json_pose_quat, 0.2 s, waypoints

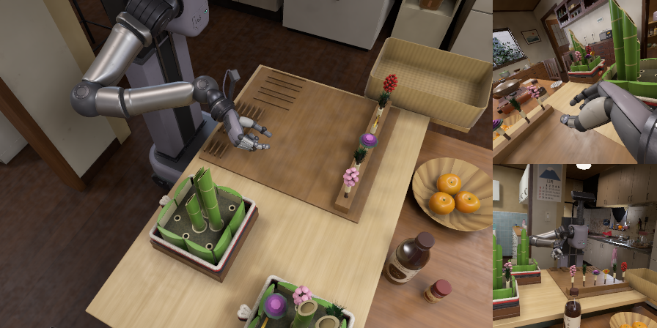R 498 -326 139, 89 28 -37, 31 -95 0, 12, tips 12 22 105, 13 57 105, 5 37 62, -8 34 55. Base. Camera 733 -823 851, -29 48 -83, 89 46 -4
{"arm": {"position": [0.498, -0.326, 0.139], "rotation": [0.086, -0.817, -0.130, -0.555], "gripper": 0.012, "thumb": [0.012, 0.022, 0.105], "index": [0.013, 0.057, 0.105], "middle": [0.005, 0.037, 0.062], "ring": [-0.008, 0.034, 0.055]}, "base": [0.000, 0.000, 0.000]}

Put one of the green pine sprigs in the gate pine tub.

{"arm": {"position": [0.506, -0.316, 0.137], "rotation": [0.082, -0.822, -0.122, -0.550], "gripper": 0.013, "index": [0.012, 0.057, 0.105]}}
